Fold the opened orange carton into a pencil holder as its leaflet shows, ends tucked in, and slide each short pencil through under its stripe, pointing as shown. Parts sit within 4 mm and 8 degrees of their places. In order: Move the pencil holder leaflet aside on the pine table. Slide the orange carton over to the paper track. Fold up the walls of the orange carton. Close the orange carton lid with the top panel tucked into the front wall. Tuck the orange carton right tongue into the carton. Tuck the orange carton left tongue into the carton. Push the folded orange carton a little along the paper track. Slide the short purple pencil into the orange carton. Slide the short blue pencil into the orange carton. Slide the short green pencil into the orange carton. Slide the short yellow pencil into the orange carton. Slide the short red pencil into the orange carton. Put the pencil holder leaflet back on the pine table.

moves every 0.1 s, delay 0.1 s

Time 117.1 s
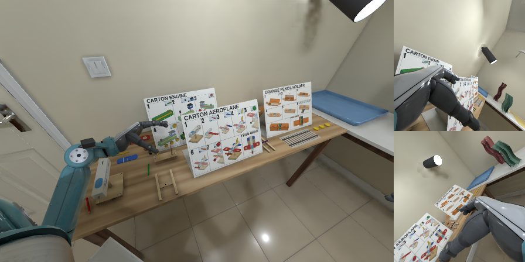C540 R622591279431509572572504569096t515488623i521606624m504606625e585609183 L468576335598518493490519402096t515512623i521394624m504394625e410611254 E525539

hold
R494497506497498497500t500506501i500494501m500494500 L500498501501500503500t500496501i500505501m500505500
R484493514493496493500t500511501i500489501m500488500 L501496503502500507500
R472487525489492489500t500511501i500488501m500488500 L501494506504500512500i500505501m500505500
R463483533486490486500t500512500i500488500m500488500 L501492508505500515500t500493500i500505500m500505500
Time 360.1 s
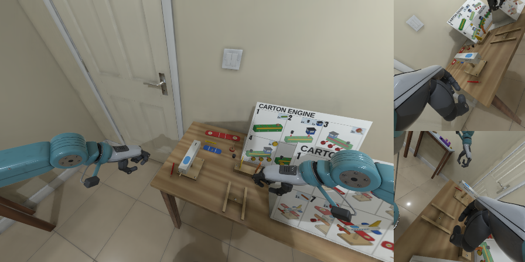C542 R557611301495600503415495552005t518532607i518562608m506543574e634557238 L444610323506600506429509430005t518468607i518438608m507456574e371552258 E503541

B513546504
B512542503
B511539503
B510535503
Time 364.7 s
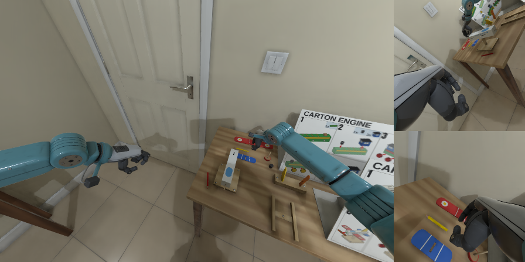C542 R573631367483598505536502593005t518532607i518562608m506543574e600582274 L444610323506600506429508430005t518468607i518438608m507456574e368552259 E503541

R496525502
R499521501
R500517500
R499514500
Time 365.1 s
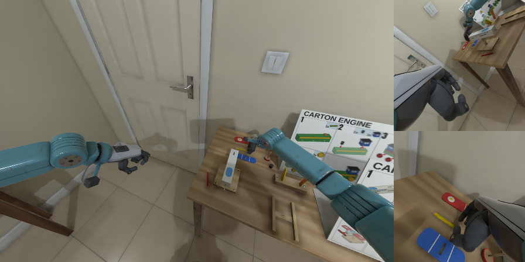C542 R571641368482598503537504593005t518532607i518562608m506543574e595585275 L444610323506600506429508430005t518468607i518438608m507456574e368552258 E503541

R500509500
hold
hold
hold
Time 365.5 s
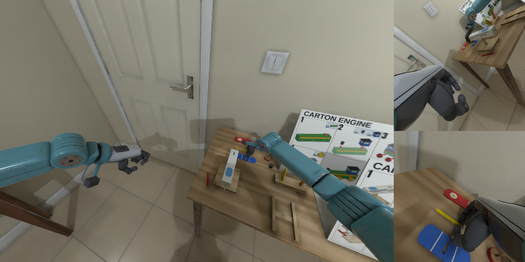C542 R570645368482598503537504593005t518532607i518562608m506543574e594586275 L444610323506600506429509430005t518468607i518438608m507456574e368552259 E503541

R500500500t500504500i501495500
hold
Ri501495500
Rt500502500i501495500
Ri500495500
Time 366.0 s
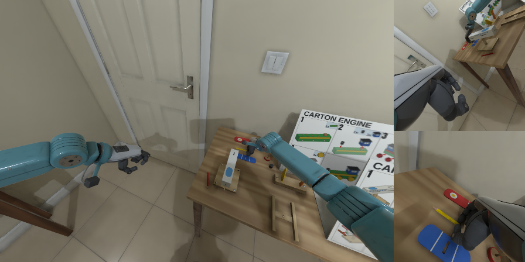C542 R570645368482598503537504593000t518536607i519557608m506543574e594586275 L444610323506600506429509430005t518468607i518438608m507456574e368552258 E503541

Rt499502500i500495500
Rt500498499i500499499
Rt500500498i500498498m500500499
Rt501502498i501497498m500500497
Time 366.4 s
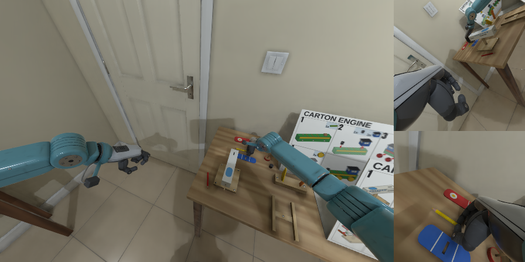C542 R570645368482598503537504593000t518536607i519554608m506543574e594586275 L444610323506600506429509430005t518468607i518438608m507456574e368552259 E503541

hold
R500499500t500505498i501496498m500500497
R500496500t500506498i501495498m500500497
R500492500i501495497m500500497
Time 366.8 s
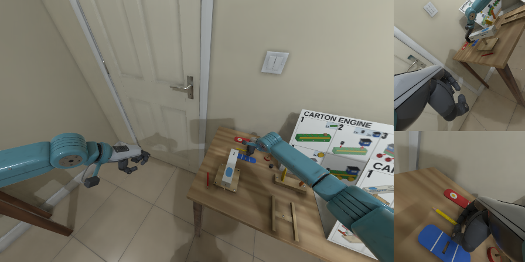C542 R570645368482598503537504593000t518536606i519553608m507543571e594586275 L444610323506600506429508430005t518468607i518438608m507456574e368552258 E503541

R500488500t500504498i500496498m500500497
R500482500t500502499i500497498m500500497
R500476500e509490502
R500474501m500501499
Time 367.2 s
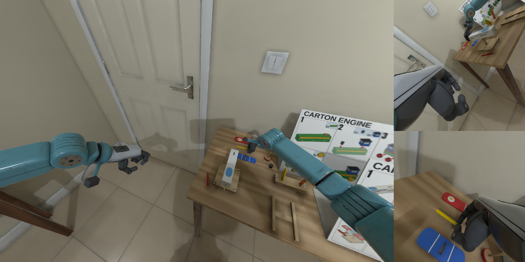C542 R570639368482598503537503593000t518536606i519553608m507544567e595585275 L444610323506600506429509430005t518468607i518438608m507456574e368552258 E503541

R500477500
R500484500
R500491500
hold
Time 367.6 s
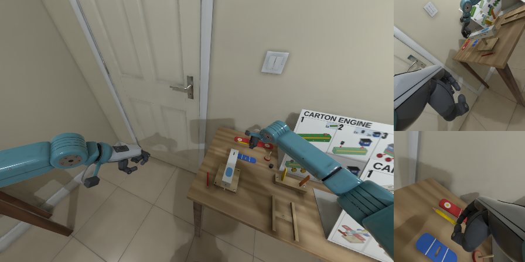C542 R570630368482598503537504593000t518536606i519553608m507544566e598581276 L444610323506600506429509430005t518468607i518438608m507456574e368552259 E503541

R500499500
hold
hold
R502492492500497497500
R504482483500493495500
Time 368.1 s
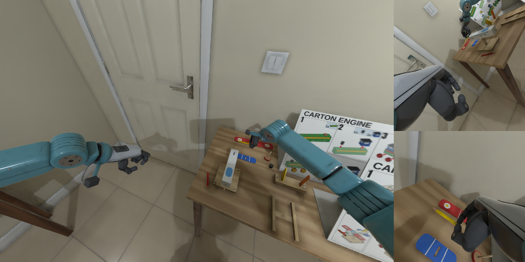C542 R570629368483598503537504593000t518536606i519553608m507544566e598581276 L444610323506600506429508430005t518468607i518438608m507456574e368552258 E503541

R505473474500489493500
R506468467499486491500t500503499
R503467460499482490500
R499470454499478491500t500504498i500496497m500500498
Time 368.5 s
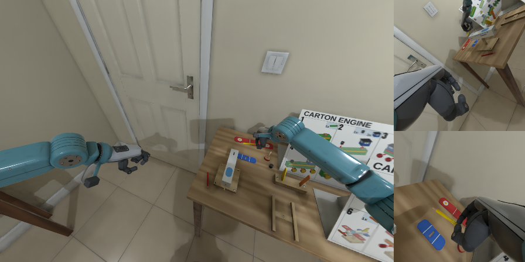C542 R573618356494600501521500598000t518536606i519553608m507544566e607578270 L444610323506600506429509430005t518468607i518438608m507456574e368552258 E503541

R494479450499472495500i501495497e533480470
R489488448499466498500t500505498m500500497e532479466
R484495447499463500500
R482498445499462501500
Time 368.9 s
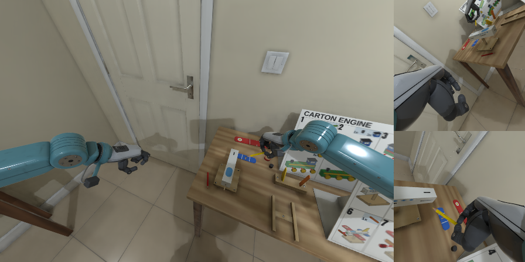C542 R570610335501600501479499598000t518536606i519553608m507545564e621570258 L444610323506600506429509430005t518468607i518438608m507456574e368552258 E503541

R481498445499462501500t501505497
R481498445499462500500
R482499448499463500500
R483499452499466501500
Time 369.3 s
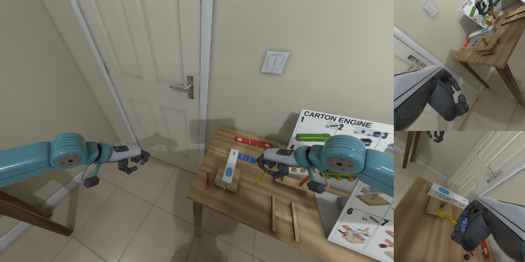C542 R562609313501600501432500573000t518537606i519553608m507544563e628562245 L444610323506600506429509430005t518468607i518438608m507456574e368552258 E503541

R486499460499472501500
R489499469499479501500
R494500482499488501500
R498500494499495500500
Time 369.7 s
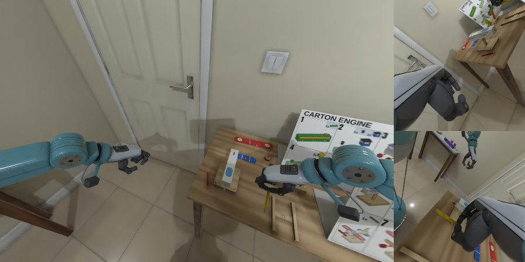C542 R557609298500600501411500545000t518537606i519553608m507544563e631558240 L444610323506600506429509430005t518468607i518438608m507456574e368552258 E503541

hold
hold
hold
B500499500
B498495500
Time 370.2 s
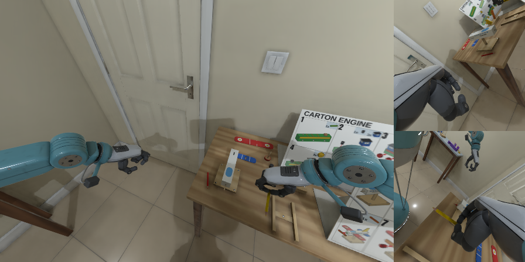C542 R557609297500600500410500543000t518537606i519553608m507544563e631558240 L444610323506600506429508430005t518468607i518438608m507456574e368552258 E503541

B497490500
R501500499 B495485500
B493481500
B492476500
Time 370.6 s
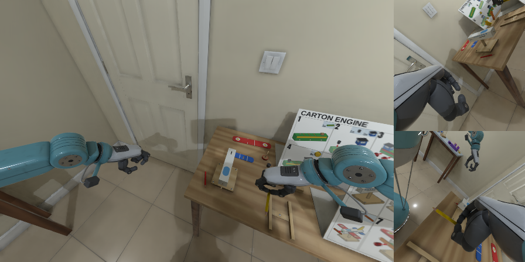C542 R557609297500600500410500543000t518537606i519553608m507544563e631558240 L444610323506600506429509430005t518468607i518438608m507456574e369552258 E503541

B490471500
B489467500
B487462500
B486458500
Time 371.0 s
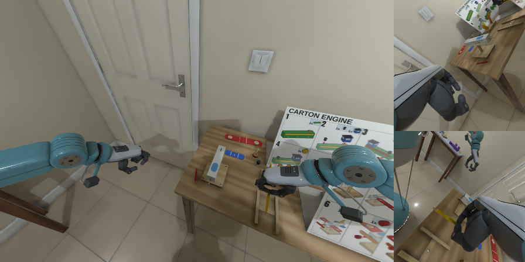C542 R557609297500600500410500543000t518537606i519553608m507544563e631558240 L444610323506600506429509430005t518468607i518438608m507456574e368552258 E503541

B485454501
B483451501
B482448500
B481444500
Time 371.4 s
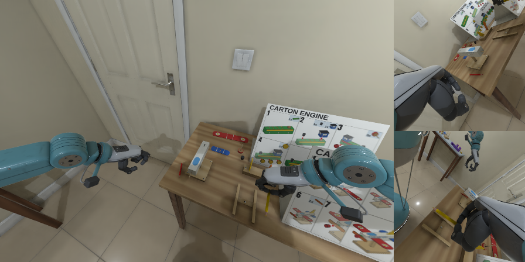C542 R557609297500600500410500543000t518537606i519553608m507544563e631558240 L444610323506600506429508430005t518468607i518438608m507456574e368552258 E503541

B480441500
Rt500505498i501494496m500501500 B479439500
B479437500
B478435500
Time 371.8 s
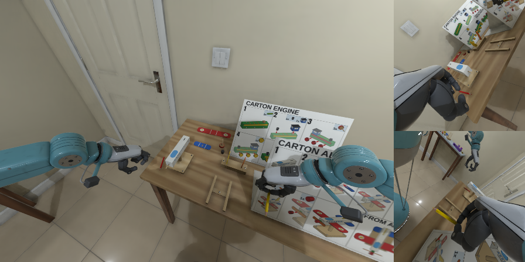C542 R557609297500600500410500543000t518537606i519553608m507545563e631558240 L444610323506600506429508430005t518468607i518438608m507456574e368552258 E503541

Rt500503499i500496497 B477433500
Rt500501499i500497498m500499501 B477431500
Rm500499502 B477430501
Rm500499503 B476430501
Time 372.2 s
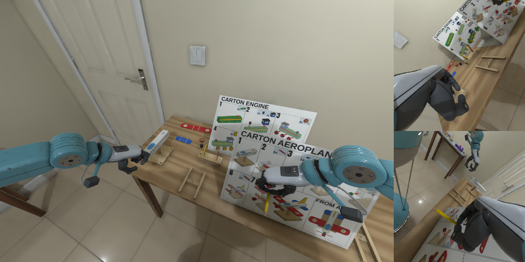C542 R557609297500600500410500543000t518536606i519553608m507545563e631558240 L444610323506600506429509430005t518468607i518438608m507456574e368552259 E503541

B476431500
B476431500
B477431500
B477432500
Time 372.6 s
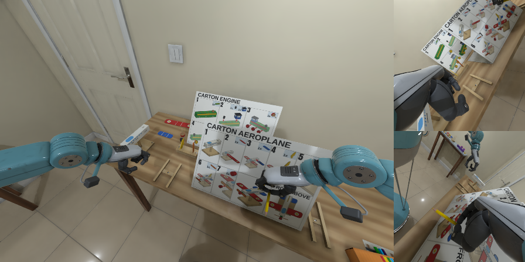C542 R557609297500600500410500543000t518536606i519553608m507544566e631558240 L444610323506600506429509430005t518468607i518438608m507456574e368552259 E503541

B477433500
B478434501
B479436501
Rt500503499 B479439500
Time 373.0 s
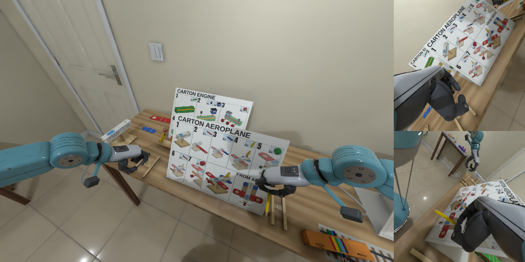C542 R557609297500600500410500543000t518536606i519553608m507544566e631558240 L444610323506600506429509430005t518468607i518438608m507456574e368552259 E503541

B480442500
Ri501497498 B481444500
B482447500
Rm500500499 B483451500
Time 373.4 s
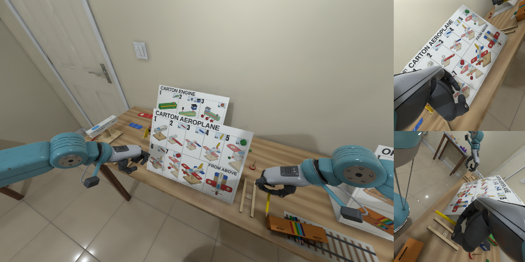C542 R557609297500600500410500543000t518536606i519553608m507544566e631558240 L444610323506600506429509430005t518468607i518438608m507456574e368552259 E503541

B485455500
B486459500
B487463500
B489467500
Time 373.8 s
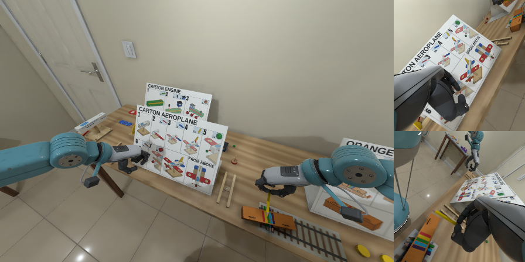C542 R557609297500600500410500543000t518536606i520553608m507544565e631558240 L444610323506600506429508430005t518468607i518438608m507456574e368552258 E503541

B491471500
B492476500
B493481500
B495485500
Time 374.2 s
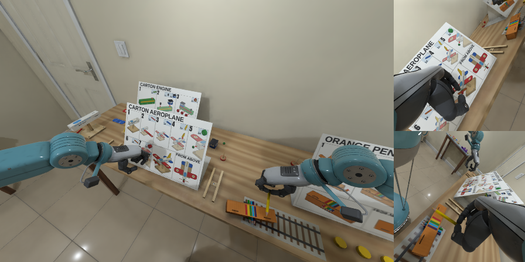C542 R557609297500600500410500543000t518536606i520553608m507544565e631558240 L444610323506600506429508430005t518468607i518438608m507456574e368552258 E503541

B497490501
hold
hold
hold
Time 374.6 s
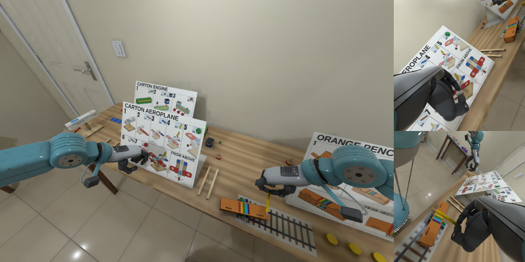C542 R556609297500600500410500543000t518536606i520553608m507544565e631558240 L444610323506600506429508430005t518468607i518438608m507456574e368552258 E503541

hold
hold
R495505502500497500500 L512500496500501500500
R489511505500494500500 L525500491500503500500
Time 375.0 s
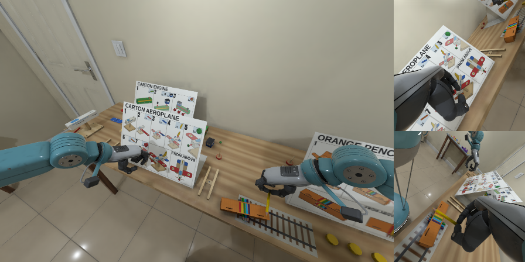C542 R557609297500600500410500543000t518536606i520553608m507544565e631558240 L444610323506600506429508430005t518468607i518438608m507456574e368552258 E503541

R485517509500492500500 L540500487500505500500
R482520511500491500500 L550499484500506500500
R483522515499490500500 L556499482500507500500
R486523519498491500500i500496498 L559499481500507500500
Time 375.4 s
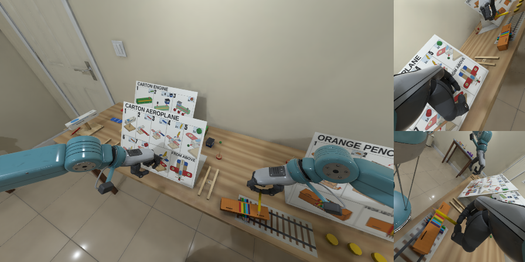C542 R551615300500600500406500533000t518536606i520553608m507544565e627566247 L459610317506600506425508434005t518468607i518438608m507456574e373557267 E503541

R491522522497494501500t500504499 L561501481500508500500e538521541
R494520523495497502500t501504498i501495497m500501499 L561503481501508500500e543520540
R497518524494499502500t501505498m500501498 L557509484501510501500
R499518525494500501500i501494496 L553514488502513502500
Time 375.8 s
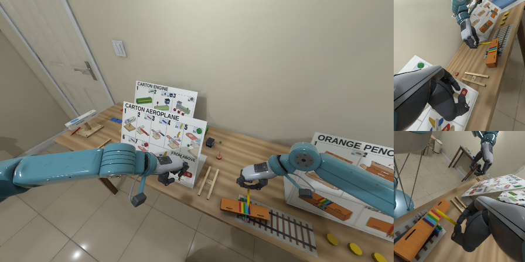C542 R547624309499600495403500524000t518536606i519553608m507544565e619574256 L484610309506600505418508443005t518468607i518438608m507456574e389566283 E503541

R500518525495500501500t501506497 L548521492503516503500
R500517524495499501500 L543524494504516503500
R499514520496499501500 L533521496504513503500
R499510515497500501500 L524516498503510502500
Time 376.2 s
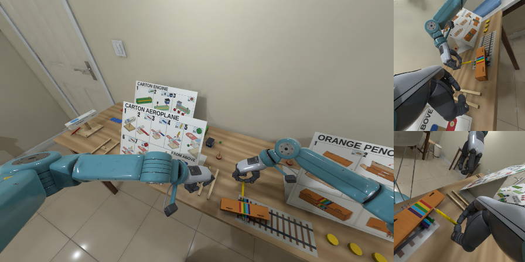C542 R546631319497599486403500523000t518536606i519553608m507545563e611579264 L504618305503600508408506461005t518468607i518438608m507456574e407573293 E503541

R500506509 L514509499501506501500
R500503505500500500500t500505498i501495497 L507504499
Rt500503499i501497498 L502502499500501500500
R500501501t500502499m500499501
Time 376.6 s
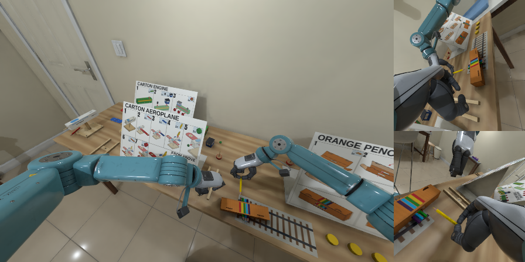C542 R546634323496598483403499523000t518536606i519553608m507545563e607580268 L511622305502599510405505470005t518468607i518438608m507456574e414575295 E503541

Rm500499502 L500500500
Rm500499503
hold
hold
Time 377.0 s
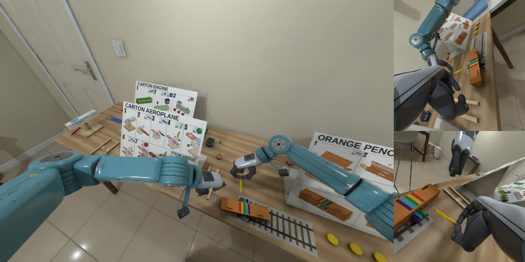C542 R546635323496599484403500523000t518536606i519553608m507544565e607581268 L512623305502599510404505471005t518468607i518438608m507456574e415575295 E503541

R501503499499500500500 L506503498504505500500
R501507499 L514507495508511501500
R501509500499499500500 L522511492512518503500e520499507
R501509500499499500500 L526513491515522503500e525497508
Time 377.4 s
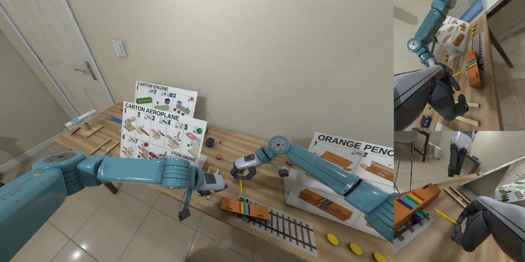C542 R546636323496598483403500523000t518536606i519553608m507544566e607581268 L514624304503599515403506478005t518468607i518438608m507456574e417576296 E503541

R501509499 L527514490516523503500
R500509498499499500500 L526514490515522503500
R500507497 L520512493512518502500
R499504496 L514511496508513501500
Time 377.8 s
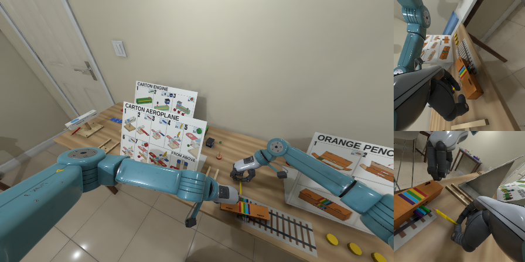C542 R547640323496598481402500521000t518536606i519553608m507544566e606582268 L525630301506593535401502511005t518468607i518438608m507456574e428575299 E503541

R499502494 L507512497
R499501493 L503513498501502500500
R499500493 L500510500
R498500493
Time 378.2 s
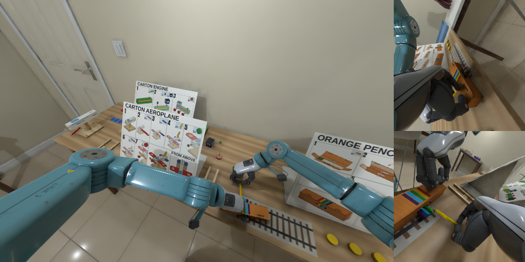C542 R546641321496598481402500521000t518536606i519553608m507544566e606583267 L529635300509591541403500523005t518468607i518438608m507456574e432577298 E503541

R498500491
R498500488 Li500499501
R497500486 Lt500501500
R497500486
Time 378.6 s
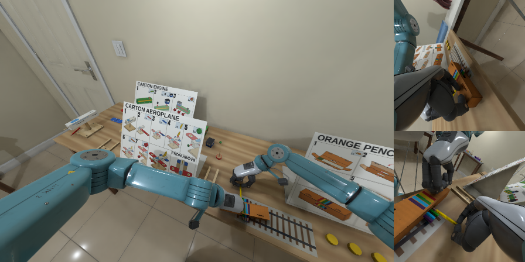C542 R545641317496598481402500521000t518536606i519553608m507544566e608583264 L530635300510591541403500523005t518467606i518439607m507456574e432577298 E503541

R498500486
R498500486
R498500486
R498500487
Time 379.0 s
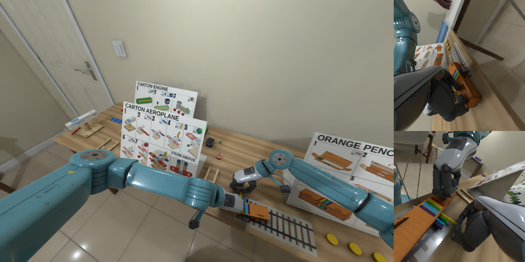C542 R544641311496598481402500521000t518536606i519553608m507544566e611583261 L530635300510591541403500523005t518468606i518439607m507456574e432577298 E503541

R498500492 Li499498502
hold
Lt500500501
hold
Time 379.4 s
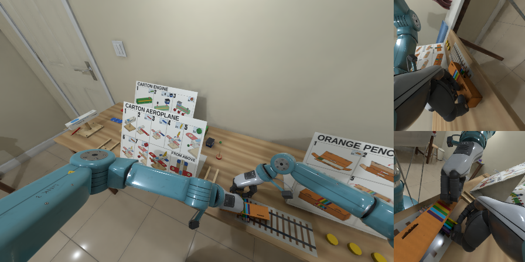C542 R544641307496598481402500521000t518536606i519553608m507544566e612583259 L530635300510591541403501523005t518468606i518439607m507456574e432577298 E503541

hold
Rt500501499i500499499 Li499498502
Rt499500500i500499500
Rt500499500i500501500
Rt500498500i500502500
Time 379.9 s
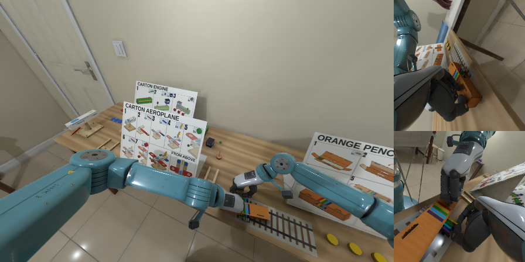C542 R544641307496598481402500521000t518536606i519553608m507544566e612583259 L530635300510591541403500523005t518468607i518439608m507456574e432577298 E503541

Rt500497500i500503499
Rt500495501i499506500m500500501 Li499497502
Rt500497500i499507500m500500504 Lt500501500
Rt500499500m500500506
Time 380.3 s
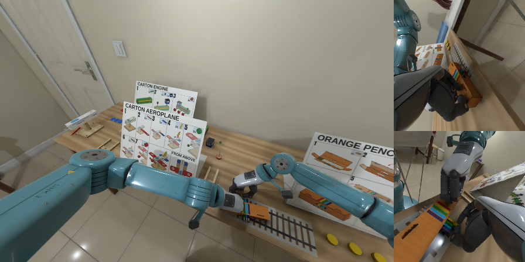C542 R544641307496598481402500521003t518532607i519557608m507544567e612583259 L530635300510591541403500523005t518467607i518439608m507456574e432577298 E503541

Rm500500506
Rt500501500
R502501504m500500502
R503502511
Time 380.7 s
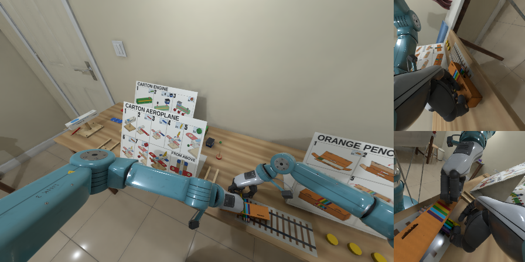C542 R544641307496598481402500521005t518532606i518562608m507544573e612583259 L530635300510591541403501523006t517468606i518439608m507456574e432577298 E503541

R507503513 Lt500499500
R513503508m499500501e503496501
R514503501e506495497
R508502496m500500501
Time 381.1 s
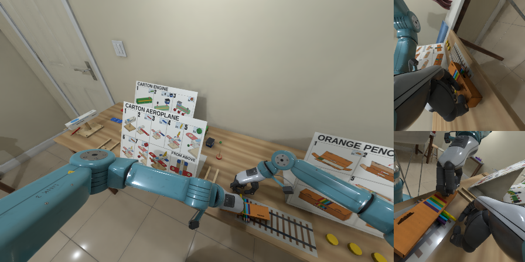C542 R548642311496598481402500521005t518532606i518562608m506544574e612583260 L530635300510591541403501523005t517468606i518439608m507456574e432577298 E503541

R501501493 Li499497503
R498500492
R498500492
R499500493
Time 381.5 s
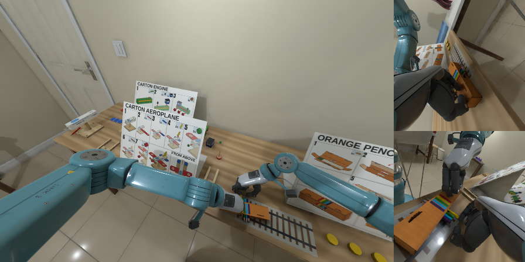C542 R548642308496598481402500521005t518532606i518562608m506544574e613582258 L530635300510591541403501523005t517467606i518439608m507456574e432577298 E503541

R499500495
hold
R500498502 L499499500
R502494506 L499493500
